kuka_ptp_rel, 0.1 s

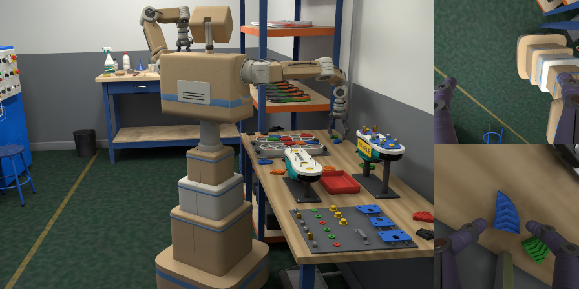R joints 96 49 -120 59 -68 16 28, 432 -509 34, 0 0 -100, 27 96 0, 50, tips 0 -34 146, 0 33 147. L joints -3 146 30 109 -82 58 -138, 286 372 385, 0 0 -100, 0 -100 0, 126, tips 0 75 146, 0 -74 147. Torso joints 488. Base. Camera -1619 -1164 649, 79 54 -30, 56 -83 -2

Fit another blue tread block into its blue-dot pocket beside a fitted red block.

R: PTP_REL {A1 -0.02, A2 -0.04, A3 -0.01, A4 -0.06, A5 0.01, A6 0.03, A7 -0.01}
R: GRIP(49.5)
